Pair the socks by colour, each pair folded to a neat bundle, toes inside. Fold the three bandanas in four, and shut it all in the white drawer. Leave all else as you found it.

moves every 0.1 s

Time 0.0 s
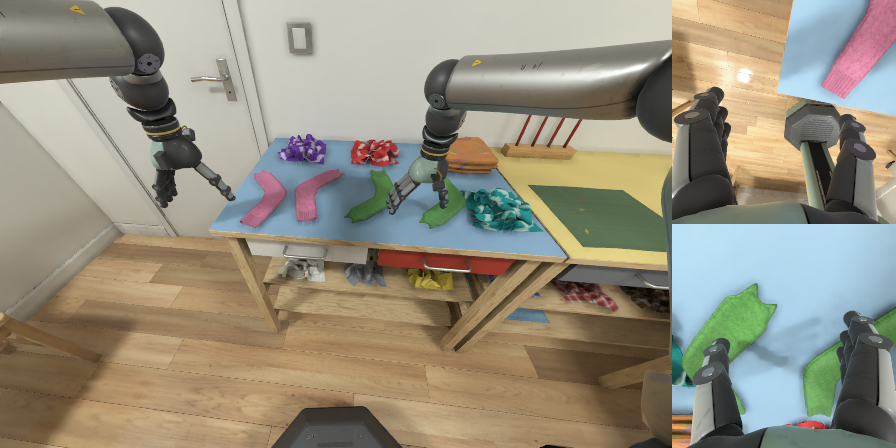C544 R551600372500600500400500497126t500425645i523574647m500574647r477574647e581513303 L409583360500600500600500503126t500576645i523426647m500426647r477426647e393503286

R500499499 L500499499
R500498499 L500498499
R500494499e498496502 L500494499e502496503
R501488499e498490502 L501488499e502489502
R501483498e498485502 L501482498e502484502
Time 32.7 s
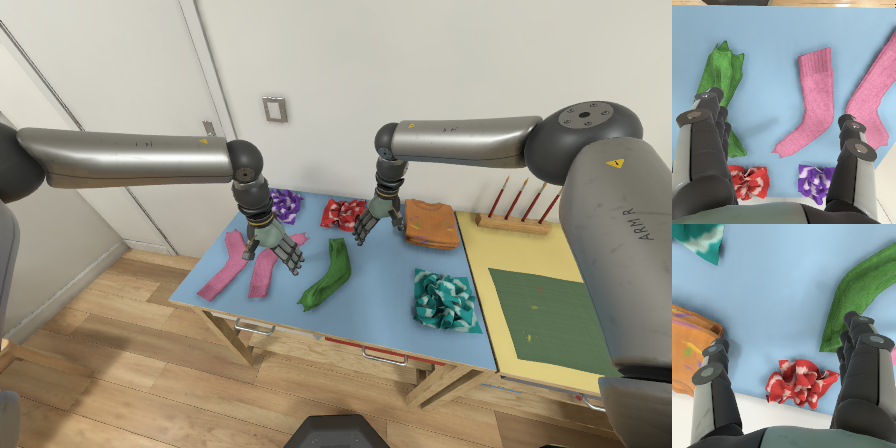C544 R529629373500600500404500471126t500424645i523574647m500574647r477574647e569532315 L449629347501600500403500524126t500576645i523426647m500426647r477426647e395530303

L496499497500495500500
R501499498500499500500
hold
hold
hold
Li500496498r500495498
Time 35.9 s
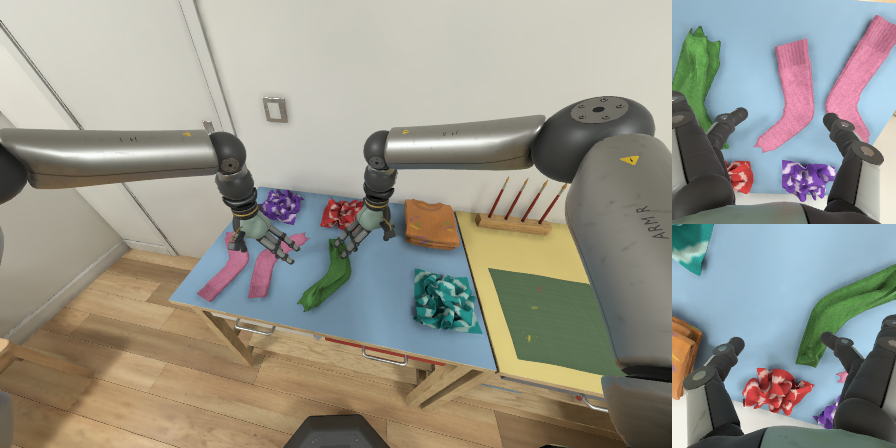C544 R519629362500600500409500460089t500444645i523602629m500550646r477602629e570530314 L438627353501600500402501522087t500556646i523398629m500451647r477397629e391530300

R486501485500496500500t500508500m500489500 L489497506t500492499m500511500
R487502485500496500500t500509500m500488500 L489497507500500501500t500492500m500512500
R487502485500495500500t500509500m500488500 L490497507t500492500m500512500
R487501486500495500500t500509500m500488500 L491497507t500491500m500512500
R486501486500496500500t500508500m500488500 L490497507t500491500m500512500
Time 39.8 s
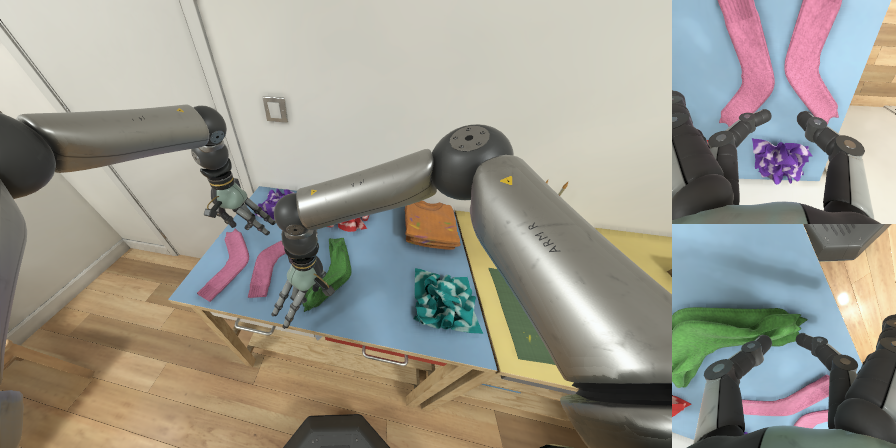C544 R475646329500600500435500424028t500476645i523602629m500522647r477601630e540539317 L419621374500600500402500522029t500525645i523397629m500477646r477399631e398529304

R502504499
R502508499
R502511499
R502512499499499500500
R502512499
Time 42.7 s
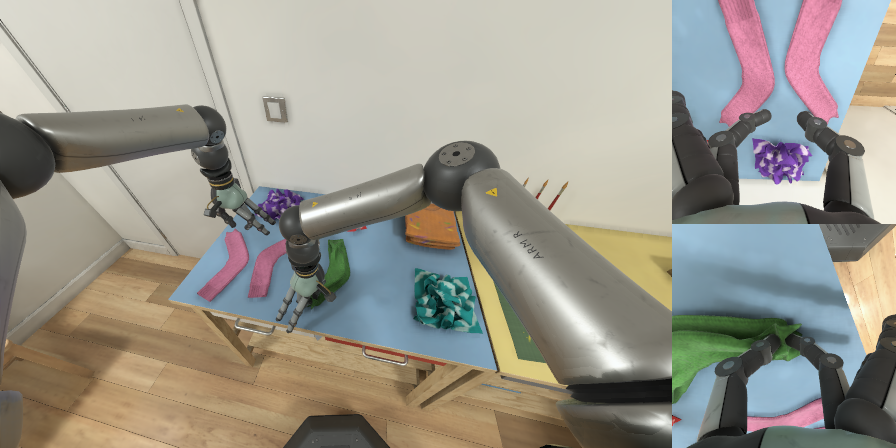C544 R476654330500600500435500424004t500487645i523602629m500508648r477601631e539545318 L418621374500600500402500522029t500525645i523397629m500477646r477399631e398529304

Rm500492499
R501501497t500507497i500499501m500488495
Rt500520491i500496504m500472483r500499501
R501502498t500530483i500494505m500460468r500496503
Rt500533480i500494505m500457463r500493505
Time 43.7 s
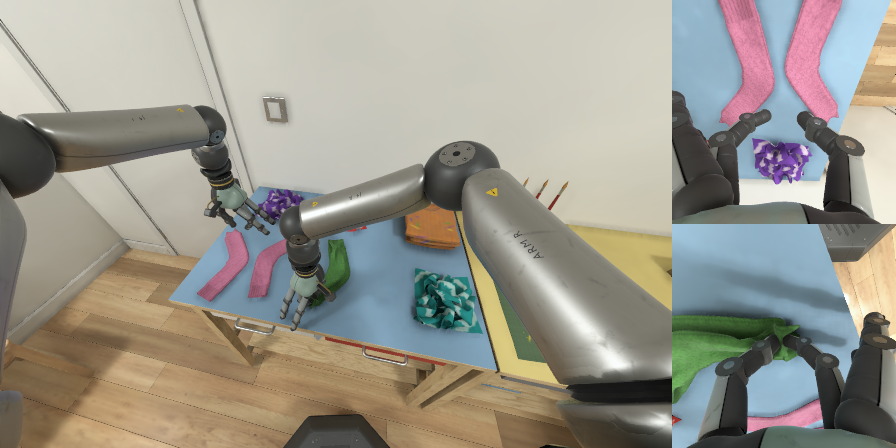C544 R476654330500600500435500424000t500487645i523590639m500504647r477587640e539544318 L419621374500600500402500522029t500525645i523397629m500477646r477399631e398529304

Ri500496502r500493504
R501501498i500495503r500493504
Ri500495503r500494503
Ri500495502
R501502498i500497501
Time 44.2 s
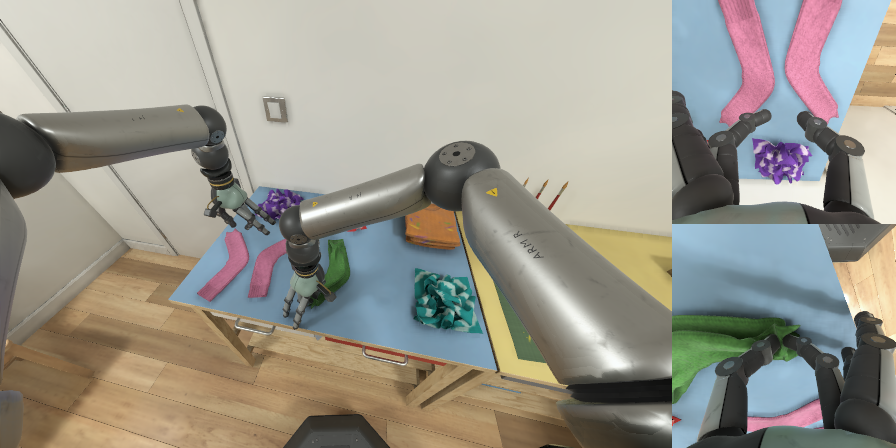C544 R476654330500600500435500424000t500487645i523582643m500504647r477578645e539545318 L419621374500600500402500522029t500525645i523397629m500477646r477399631e398529304

Ri500497501
Ri500496502
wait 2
R501501498
R501498499
R502496499
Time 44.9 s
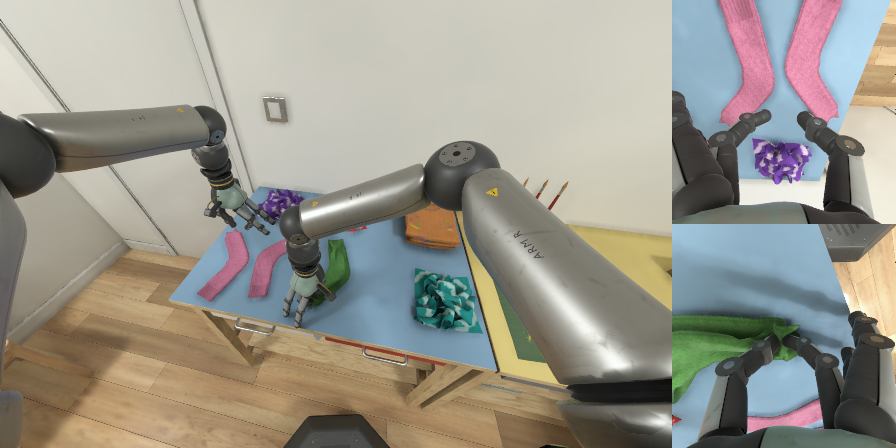C544 R476654330500600500435500424000t500487645i523578645m500504647r477578645e539544318 L419621374500600500402500522029t500525645i523397629m500477646r477399631e398529304

R503492500
R505487502
R506485504499500501500
R506485505498500503500
R507487506497499504500
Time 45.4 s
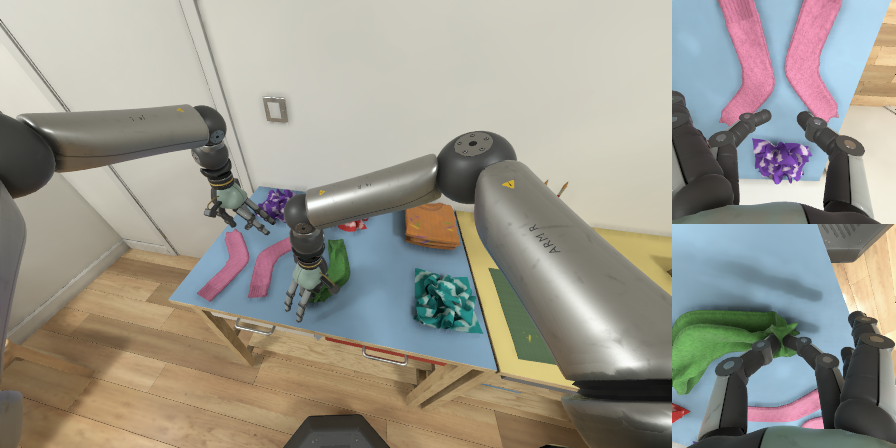C544 R478648332498600498435497424000t500487645i523578645m500504647r477578645e544541318 L419621374500600500402500522029t500525645i523397629m500477646r477399631e398529304

R508488508496497504500
R509488509494497505500
R509489509494497505500
R509491509495497504500
R508493507496498504500
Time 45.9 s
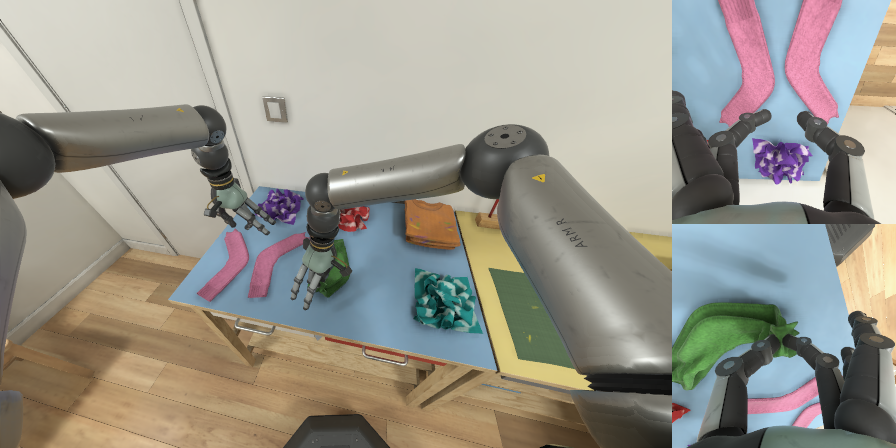C544 R482642337490599488440485421000t500487645i523578645m500505647r477578645e552539318 L419621373500600500402500522029t500525645i523397629m500477646r477399631e398529304

R505496504
hold
hold
hold
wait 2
R501500498
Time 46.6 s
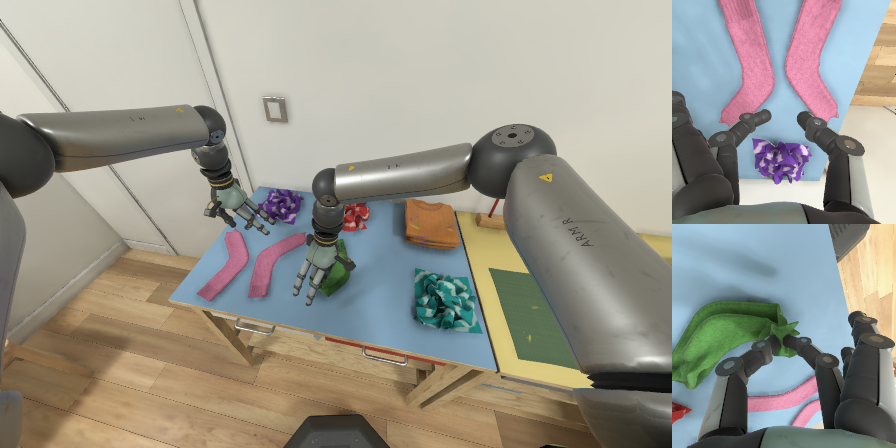C544 R483641338489598487441482421000t500487645i523578645m500505647r477578645e554539318 L418621373500600500402500522029t500525645i523397629m500477646r477399631e398529304

hold
hold
hold
R503499502498499502500
R506499505496498503500
R509499509495497503500
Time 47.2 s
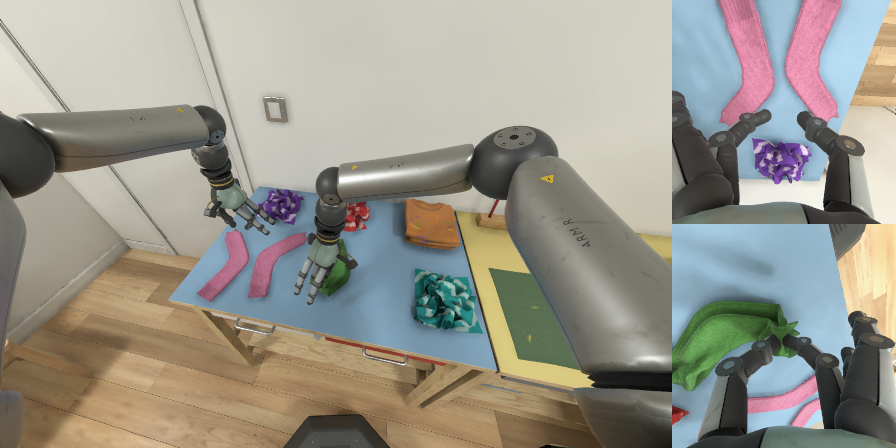C544 R484641339487598483443479421000t500487645i523578645m500505647r477578645e555540318 L419621374500600500402500522029t500525645i523397629m500477646r477399631e398529304

R511499511494497504500
R511500511493497505500
R511500512492496505500
R510501511492496505500
R509502510492497505500
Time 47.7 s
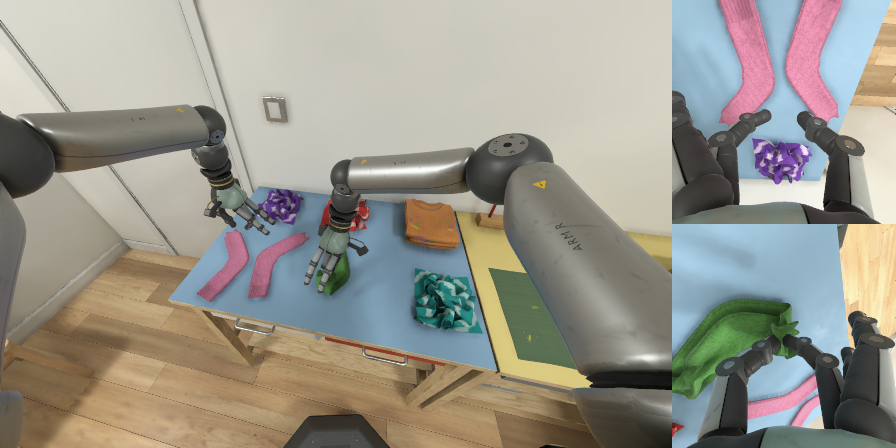C544 R489642345480593469451463421000t500488645i523578645m500505647r477578645e555543318 L418621373500600500402500522029t500525645i523397629m500477646r477399631e398529304

R509504510492497504500
R509506510492497504500
R508509510492497504500
R507511509493497504500
R505510507494497504500
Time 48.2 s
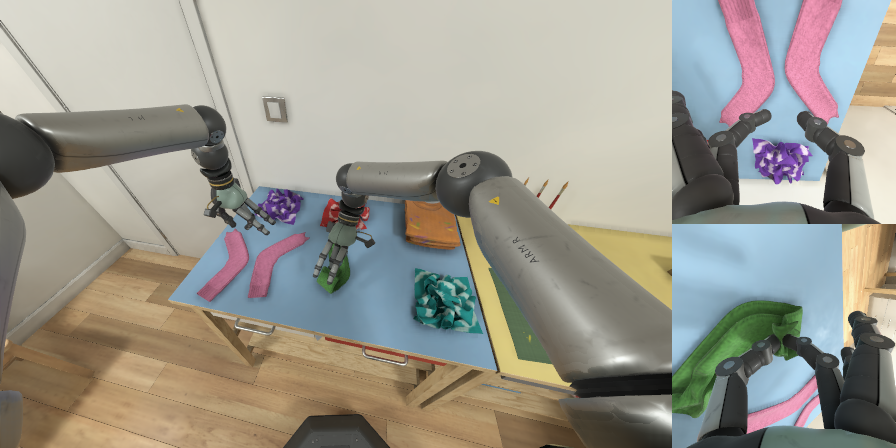C544 R494646351475585454459448425000t500488645i523578645m500505647r477578645e544550319 L419621373500600500402500522029t500525645i523397629m500477646r477399631e398529303

R504507504496498503500
hold
hold
hold
hold
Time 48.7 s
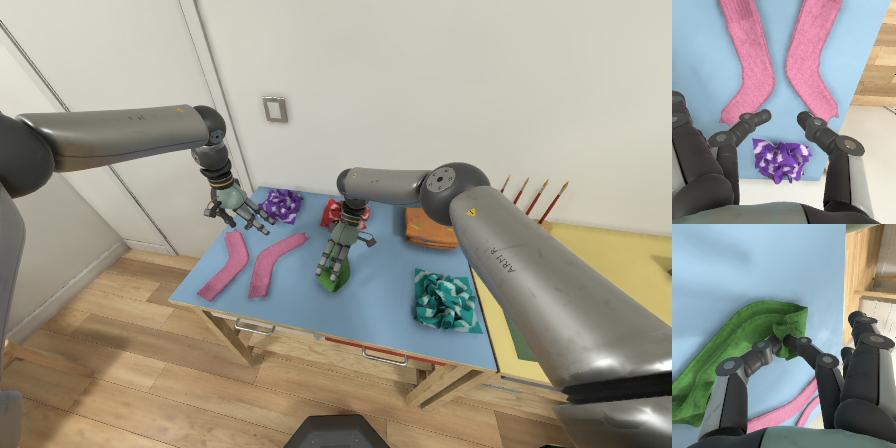C544 R494648353474583450462444426000t500488645i523578645m500505647r477578645e540553318 L419621373500600500402500522029t500525645i523397629m500477646r477399631e398529304

R501499499
hold
Re491508499
hold
R501501499
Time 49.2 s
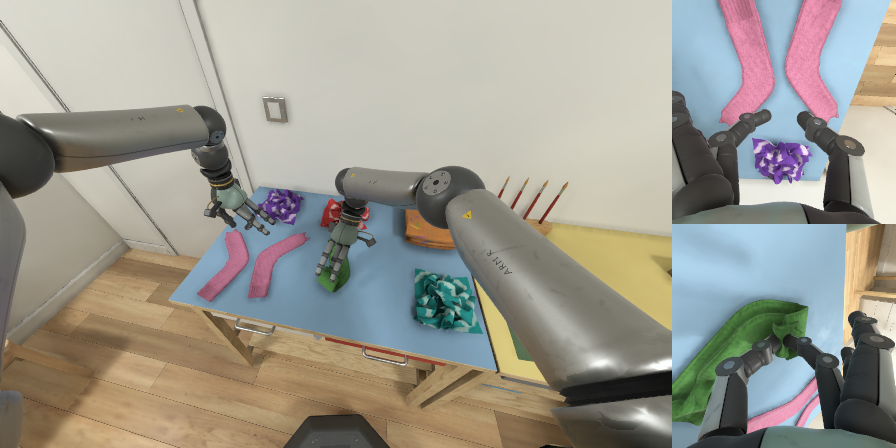C544 R494648353474583451462444426000t500488645i523578645m500505647r477578645e539554318 L419621373500600500402500522029t500525645i523397629m500477646r477399631e398529303

R502502500500499500500
R503503501500498500500
R504504503500498500500
R504505504
R503504504500498500500
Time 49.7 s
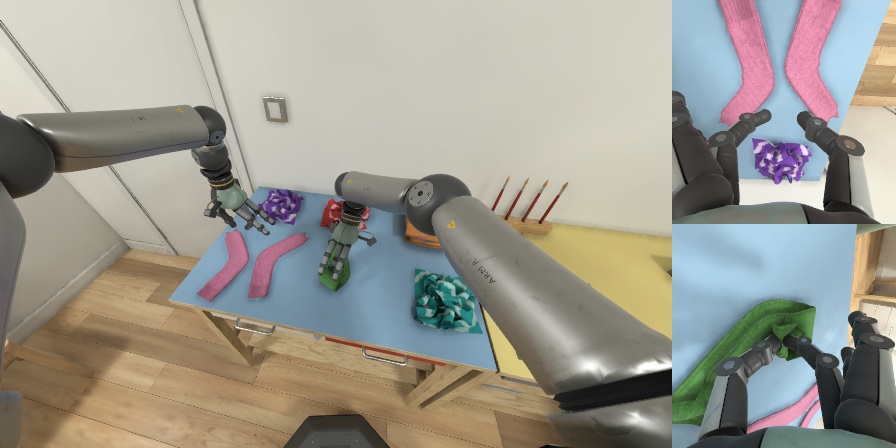C544 R496650356475583450464444425000t500488645i523578645m500505647r477578645e535557317 L419621373500600500402500522029t500525645i523397629m500477646r477399631e398529303

R503503502
R503502499e500503500
R502500498501500500500e503499501
R502499498e500501500
R502499498500500500500e497504499
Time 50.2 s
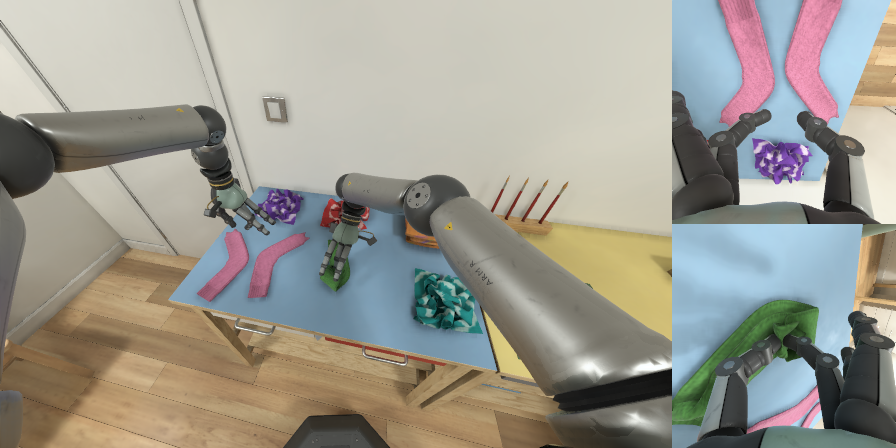C544 R496651356476583450465444425000t500488645i523578645m500505647r477578645e534558317 L419621373500600500402500522029t500525645i523397629m500477646r477399631e398529304

Re497504499
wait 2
R501499498
Rt500531481
Rt500524487i500505497m500466475r500505497
Rt500508495i500514492m500489491r500514492
Rt500495500i500518489m500510499r500518489
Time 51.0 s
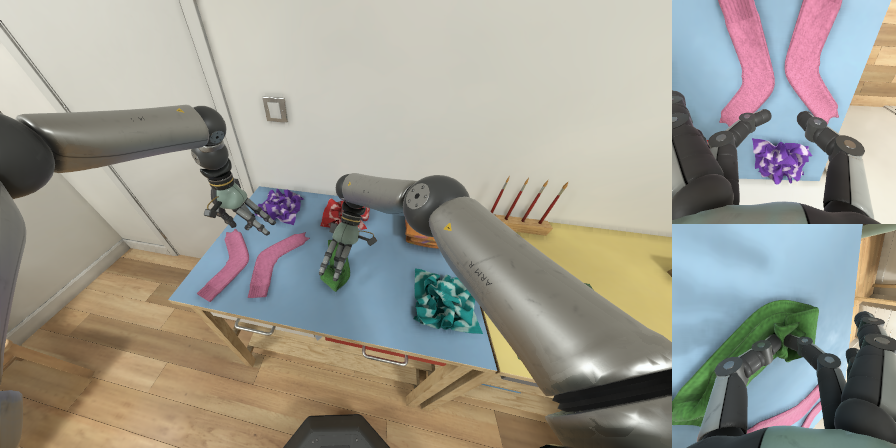C544 R496651356477583449465444425000t500488644i523586641m500507646r477587640e534558317 L419621373500600500402500522029t500525645i523397629m500477646r477399631e398529303

Rt500492501i500516489m500513500r500517489
Rt500490502i500512491m500513501r500513491
Rt500494501i500508494m500508501
Rm500502500
hold
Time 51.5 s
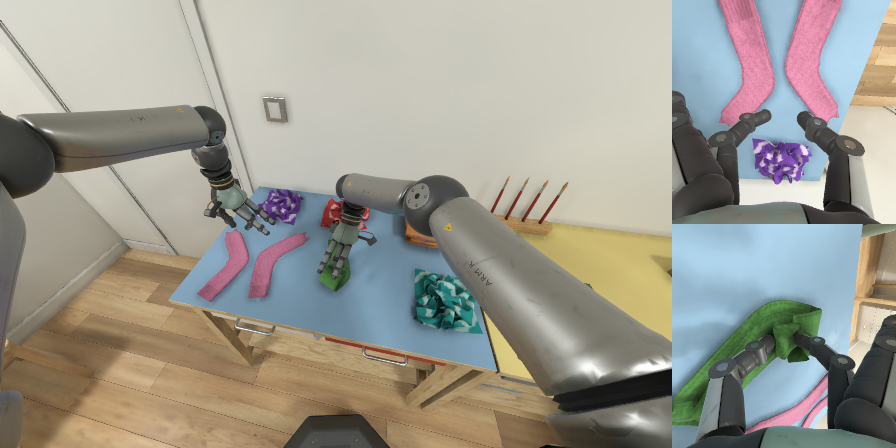C544 R496651356477583449465444425021t500480645i523603629m500519647r477601631e534558317 L419621373500600500402500522029t500525645i523397629m500477646r477399631e398529304

Rt500500499r500502498
Rt500501500
Rt500501500
Rt500500501
Rt500499500
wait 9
R502497500503498499500
R503494503507497498500
R504491507511496497500
R505489509513494496500
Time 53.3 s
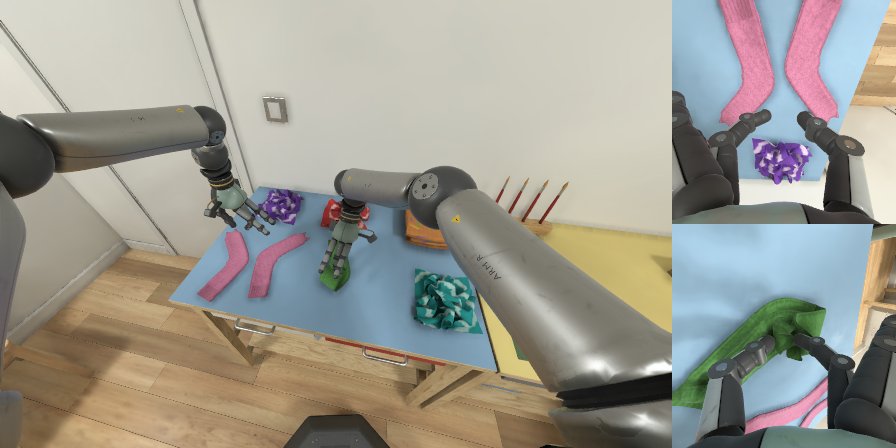C544 R497650358481588456467452419021t500480645i523603629m500519647r477601631e536553318 L419621373500600500402500522029t500525645i523397629m500477646r477399631e398529303

R506486511515494495500
R507485511515495495500
R507485510514495496500e512484500
R508484509513496496500e514487500
R510484507510497497500e511487499
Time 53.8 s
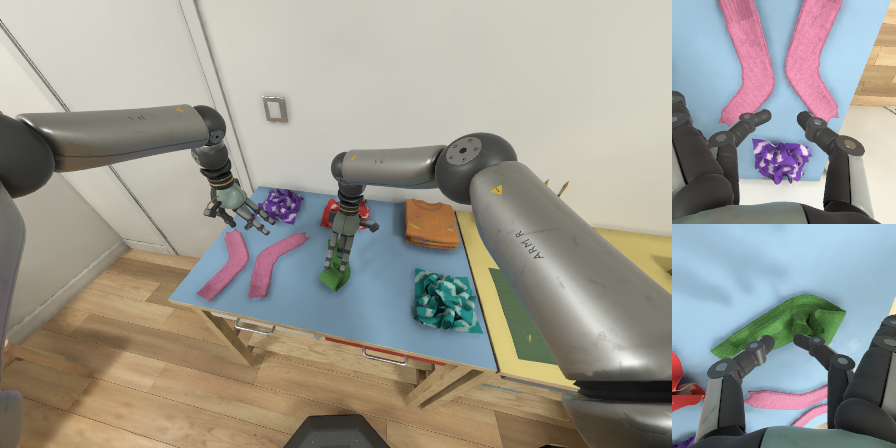C544 R500642366492598480472479406021t500480645i523603629m500519647r477601631e544541318 L419620373500600500402500522029t500525645i523397629m500477646r477399631e398529304

R512484506508497497500e512489499
R514485503507497497500e513491499
R516485502507498498500
R518485501507498498500
R519486500506498498500
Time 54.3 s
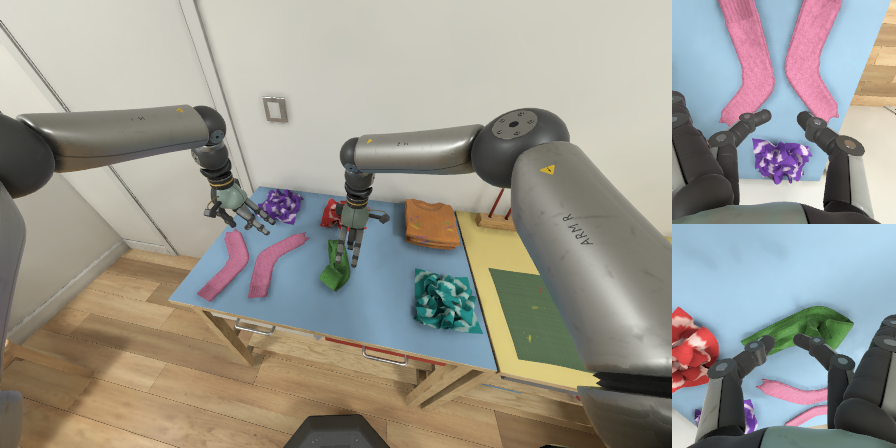C544 R508634368497600495476494403021t500480645i523603629m500519647r477601631e554533316 L419621373500600500402500522029t500525645i523397629m500477646r477399631e398529303

R517489499505498498500
R513492498504498498500
R507495498
R502498498
hold
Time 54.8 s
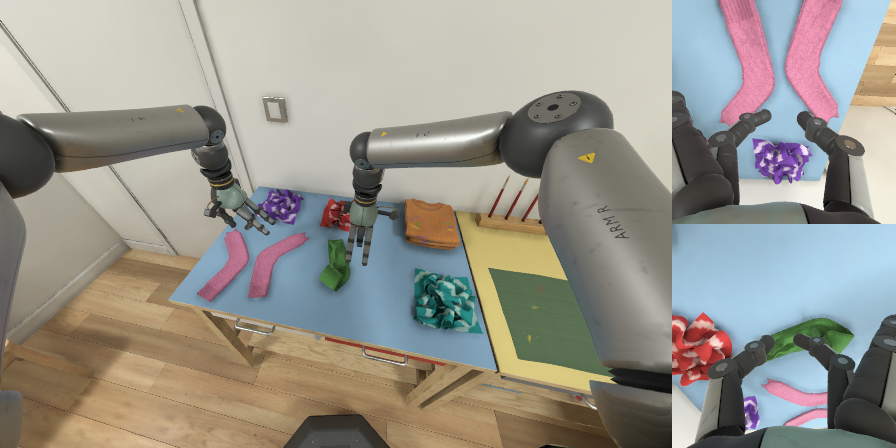C544 R514631369500600500479500402021t500480645i523603629m500519647r477601631e560529315 L418621373500600500402500522029t500525645i523397629m500477646r477399631e398529304

hold
hold
hold
hold
R501500500
hold
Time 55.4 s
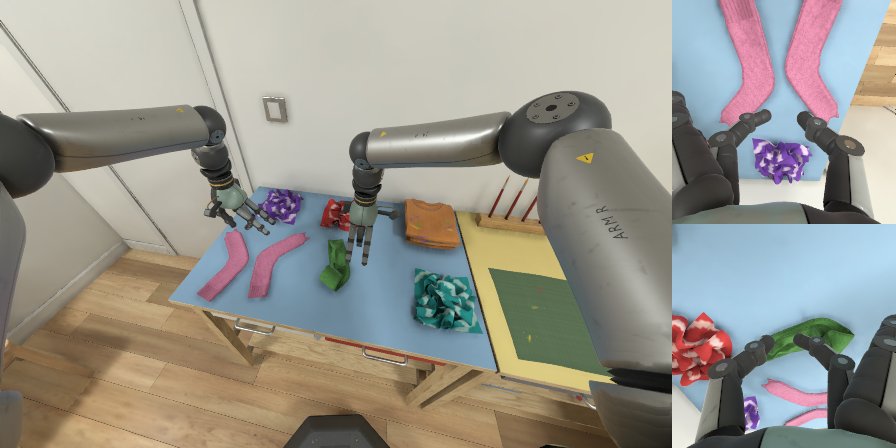C544 R514631369500600500479500402021t500480645i523603629m500519647r477601631e560529315 L418621373500600500402500522029t500525645i523397629m500477646r477399631e398529304

hold
hold
R492500505500498500500t500496500m500503500
R482502513500495500500
R474507520500493500500t500497500m500503500
R469512524500491500500e447531504
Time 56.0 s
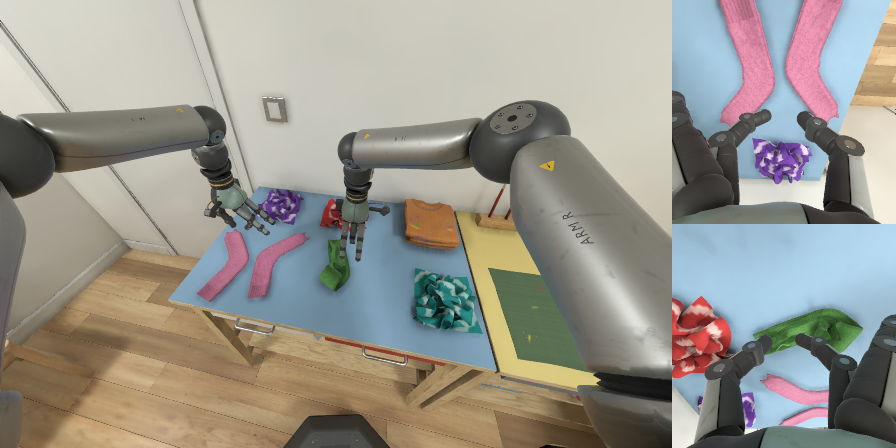C544 R506632375500600500485500401027t500477645i523603629m500521647r477601631e548533316 L418621373500600500402499522029t500525645i523397629m500477646r477399631e397529304

R472518523500490500500e445541501
R477522519500490500500e445544497
R485521513501492500500e457537493
R490518508502494501500e473530494
R497510504e487518496
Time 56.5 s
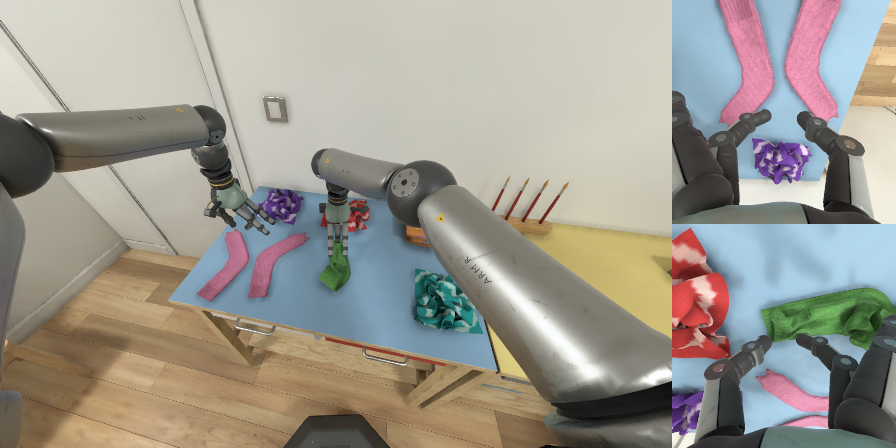C544 R495643384500600499502499400028t500476645i523603629m500522647r477601631e525552315 L419621373500600500402500522029t500525645i523397629m500477646r477399631e398529303

R501503500501499500500e494508498
Re497503499
hold
hold
hold
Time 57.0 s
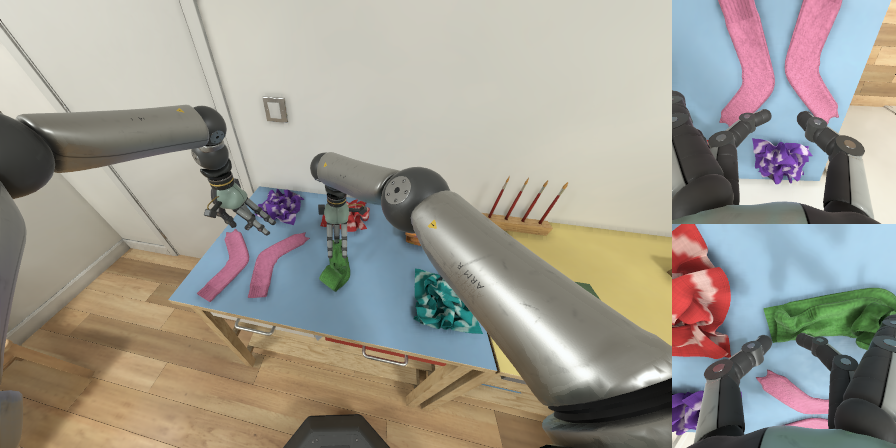C544 R495645385500600500503500400028t500476645i523603629m500522647r477601631e524553314 L419621373500600500402500522029t500525645i523397629m500477646r477399631e398529304

R502499496
R503499496
hold
R502499497
hold
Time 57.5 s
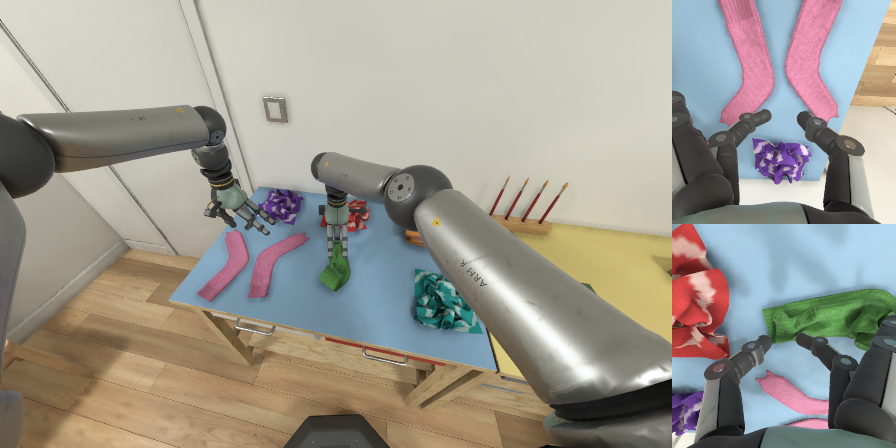C544 R495645385500600500503500400028t500476645i523603629m500522647r477601631e525552315 L419621373500600500402500522029t500525645i523397629m500477646r477399631e398529303

hold
R502501497t500498500m500503500
R502505497
R502510496t500498500m500502500
R501514496
R501516496
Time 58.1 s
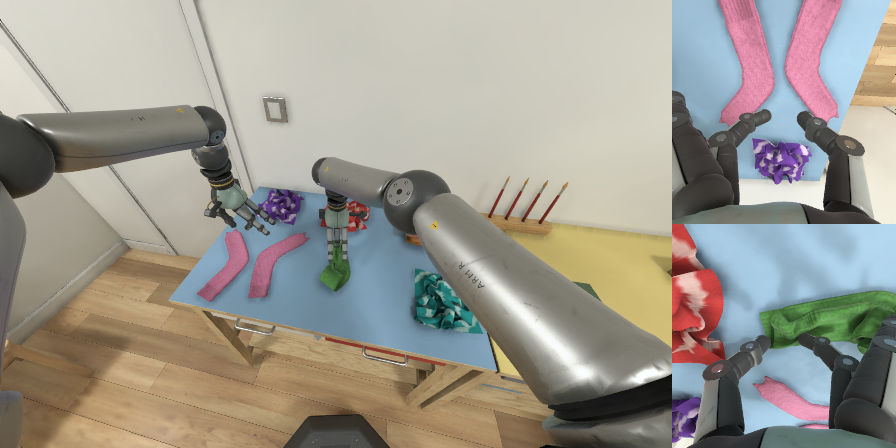C544 R495649384500600500503500400032t500474645i523603629m500524647r477601631e525555315 L419621373500600500402500522029t500525645i523397629m500477646r477399631e398529304

R501516496
R502515495
R502511496
R502508496
hold
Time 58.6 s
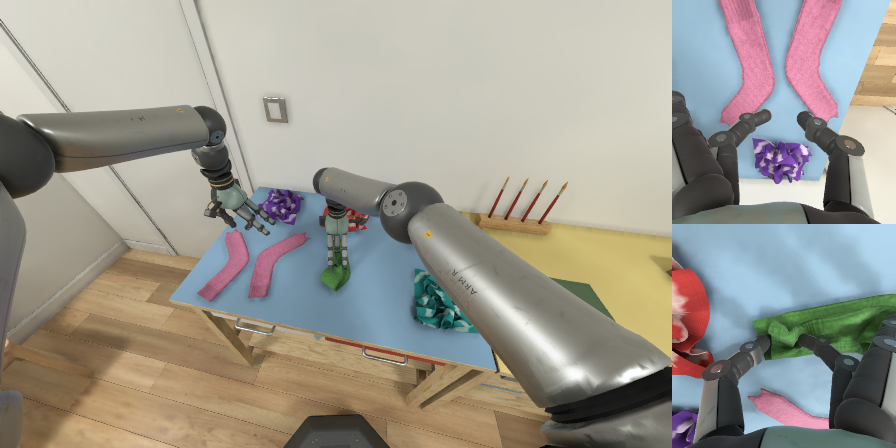C544 R495655384500600500503500400032t500474645i523603629m500524645r477601631e524559315 L419621374500600500402500522029t500525645i523397629m500477646r477399631e398529304

R502504497
R502503498m500502502
hold
R502502497500499500500
Rm500502502
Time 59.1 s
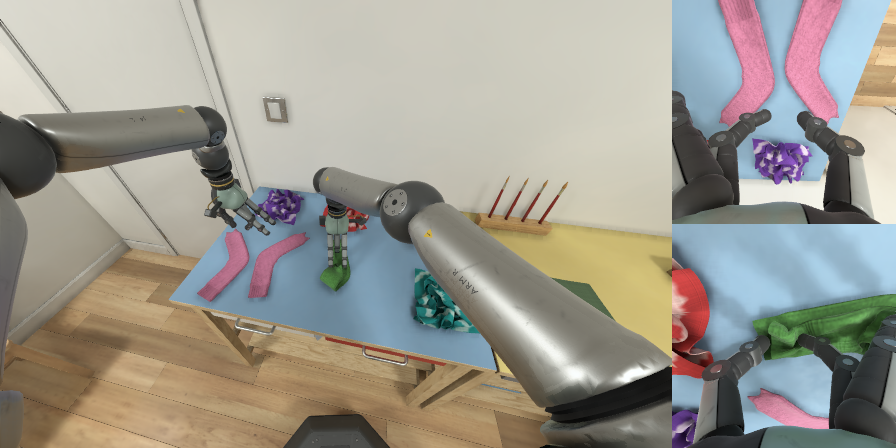C544 R495655384500600500503500400032t500474645i523603629m500523646r477601631e525559315 L419621374500600500402500522029t500525645i523397629m500477646r477399631e398529304

hold
Rm500503502
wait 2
R502502498t500503500m500498501r500502498
Rt500505500m500496500
Rm500495500
Rt500505500m500495500
Rt500505500
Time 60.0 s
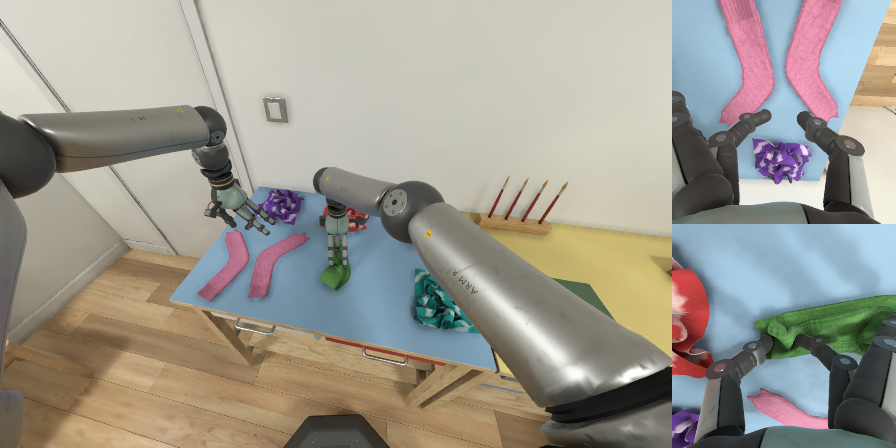C544 R495655384500600500504500400024t500478645i523603629m500520646r477601631e524559315 L419621374500600500402500522029t500525645i523397629m500477646r477399631e398529304

Rt500505500m500496500
Rt500505500m500496501
Rt500505500
Rt500505500m500496500
R501502498t500505500m500500501
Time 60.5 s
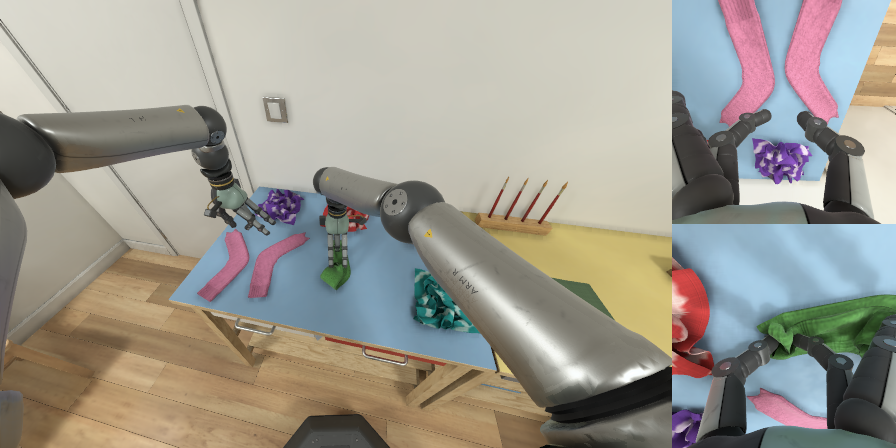C544 R495655384500600500504500400014t500485645i523603629m500517646r477601631e524559315 L419621374500600500402500522029t500525645i523397629m500477646r477399631e398529304

Rt500505500m500501500
Rt500505500
Rt500505500
R501501497t500505500
Rt500505500m500501501
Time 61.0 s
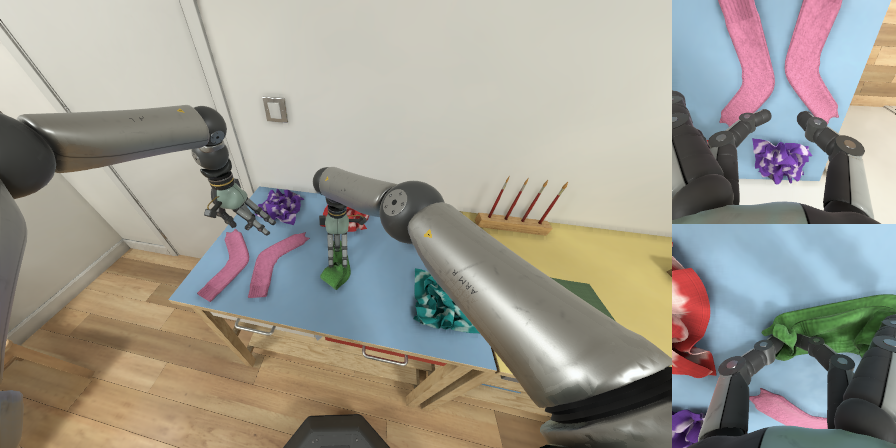C544 R495655384500600500504500400009t500491645i523603629m500518646r477601631e524559315 L419621374500600500402500522029t500525645i523397629m500477646r477399631e398529304

R501502497t500505500
Rt500506500
Rt500503498m500497499r500502498
Rt500508496i500498502m500488496r500499500
Rt500513493i500495505m500479492r500497503
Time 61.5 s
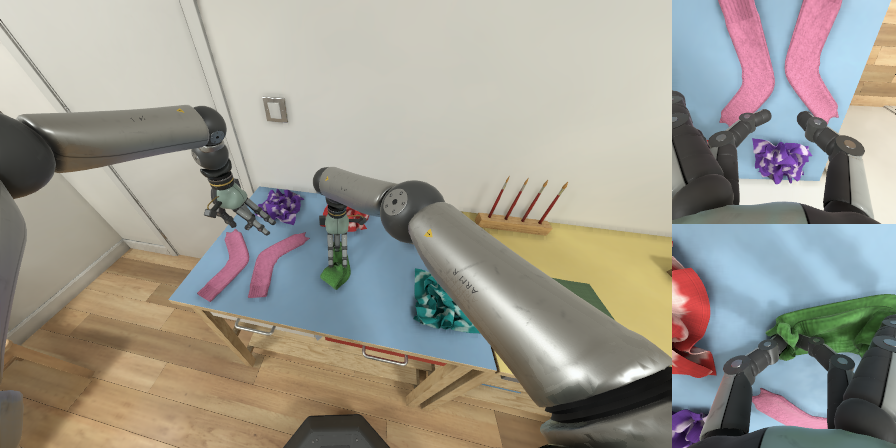C544 R495655384500600500504500400004t500495645i523602630m500517646r477600632e524559315 L419621374500600500402500522029t500525645i523397629m500477646r477399631e398529304

Rt500514493i500492506m500478491r500494504
R502502497i500493506r500494504
Ri500494505r500493505
Rt500513493i500493505r500493504
Rr500493504
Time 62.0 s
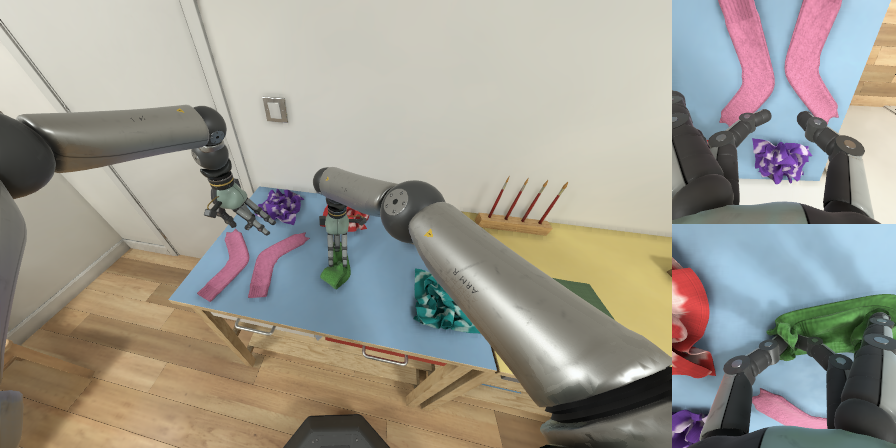C544 R495655384500600500504500400002t500496644i523593637m500515645r477590639e525559315 L419621374500600500402500522029t500525645i523397629m500477646r477399631e398529304

Rr500493504
Ri500496503r500493504
Ri500495503r500493504
Ri500497502
Ri500500499
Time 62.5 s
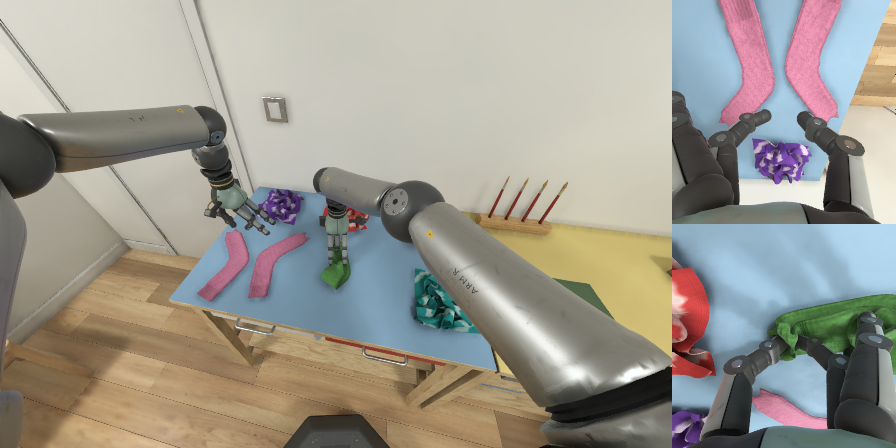C544 R495655384500600500504500400002t500496644i523585642m500515645r477580644e525559315 L419621374500600500402500522029t500525645i523397629m500477646r477399631e398529304

Ri500500499
Ri500499501r500499500
Ri500495503
Ri500496502r500499500
Ri500500499
